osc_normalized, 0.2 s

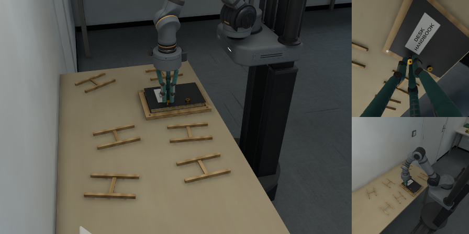R 436 220 65, -1 0 -100, -28 -96 1, 16. Base. Camera 686 1379 814, -19 -79 -58, -97 24 0

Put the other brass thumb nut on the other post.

[0.012, -0.012, -0.024, 0.000, 0.000, 0.000, 0.89, 0.000, 0.000, 0.000]
